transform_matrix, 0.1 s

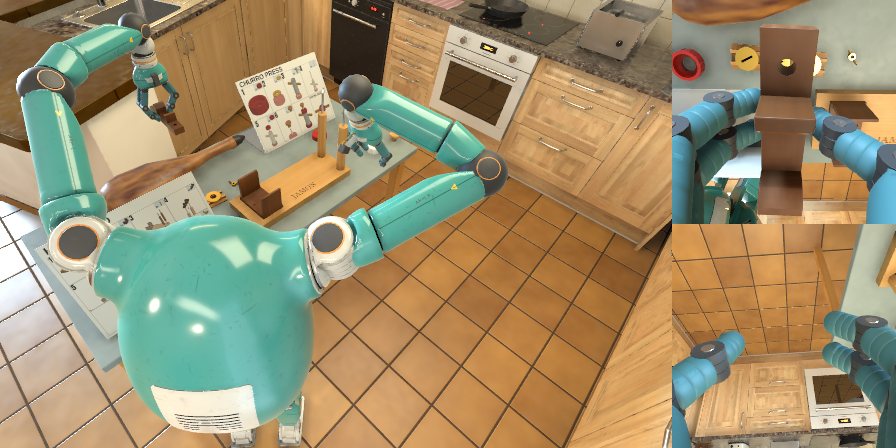R 353 -343 1178, 30 -28 -91, 72 70 2, 52, tips 0 -35 145, 12 34 146, -12 34 146. L 568 260 1153, 0 1 -100, 66 -75 -1, 24, tips 0 21 145, 12 -20 146, -12 -20 146. Base. Camera -425 -202 1788, 66 -5 -75, -2 -100 5
right matrix: -0.631 0.715 0.301 0.353 0.659 0.698 -0.279 -0.343 -0.410 0.022 -0.912 1.178; gripper: 0.052; thumb: 0.000 -0.035 0.145; index: 0.012 0.034 0.146; middle: -0.012 0.034 0.146
left matrix: 0.748 0.664 -0.002 0.568 0.664 -0.748 0.005 0.260 0.002 -0.005 -1.000 1.153; gripper: 0.024; thumb: 0.000 0.021 0.145; index: 0.012 -0.020 0.146; middle: -0.012 -0.020 0.146
base: 0.000 0.000 0.000

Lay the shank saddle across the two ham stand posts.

right matrix: -0.631 0.715 0.301 0.353 0.659 0.698 -0.279 -0.342 -0.410 0.022 -0.912 1.178
left matrix: 0.729 0.684 0.006 0.569 0.684 -0.729 0.005 0.255 0.007 0.001 -1.000 1.157; gripper: 0.009; thumb: 0.000 -0.001 0.135; index: 0.012 -0.001 0.139; middle: -0.012 -0.002 0.140
